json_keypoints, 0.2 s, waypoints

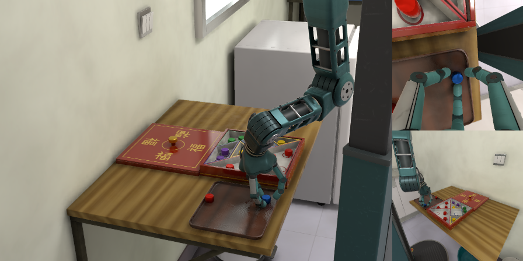R 139 105 23, -17 -14 -97, -92 37 11, 34, tips 0 -25 152, 22 12 153, -22 12 152. Base. Camera -495 1176 820, 57 -70 -43, -79 -61 -4
{"arm": {"points": [160.0, 122.0, 139.5, 164.0, 95.0, 19.6, 114.7, 114.9, 25.4], "thumb": [0.0, -25.3, 152.3], "index": [21.6, 12.5, 152.7], "middle": [-21.6, 12.4, 152.3]}, "base": [0.0, 0.0, 0.000]}

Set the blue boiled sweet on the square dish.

{"arm": {"points": [160.0, 122.2, 139.1, 159.5, 97.0, 19.7, 119.0, 113.3, 24.5], "thumb": [0.0, -20.3, 152.3], "index": [16.6, 9.5, 152.7], "middle": [-17.6, 10.4, 152.3]}}
